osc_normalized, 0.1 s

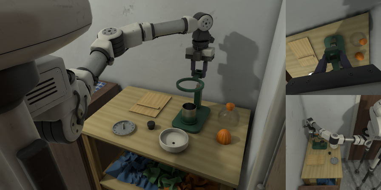R 859 -111 199, 1 0 -100, 8 -100 0, 38. Base. Camera 43 -417 593, 69 53 -50, 58 -81 -7

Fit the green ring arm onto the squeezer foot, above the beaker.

[-0.003, 0.004, 0.003, 0.000, 0.000, 0.000, 0.51, 0.000, 0.000, 0.000]
